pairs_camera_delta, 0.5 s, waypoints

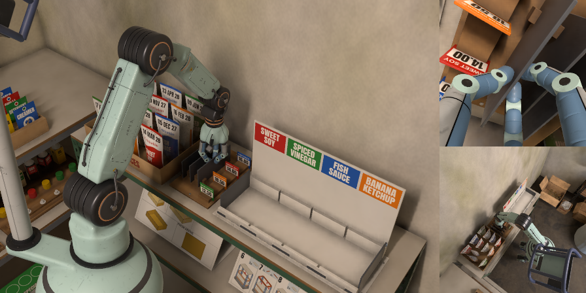R -17 41 1619, 0 77 64, -78 -40 48, 8, tips 0 -7 147, 12 8 148, -12 8 148. Base. Camera 1146, -1 -77 -64

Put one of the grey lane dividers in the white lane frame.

position x=+2 y=-27 z=-28 grip=-8 thumb thumb_x=+0 thumb_y=+11 thumb_z=-6 index index_x=-4 index_y=-9 index_z=-4 middle middle_x=+5 middle_y=-8 middle_z=-4 | base forward=+0 left=+0 turn_left=+0.0
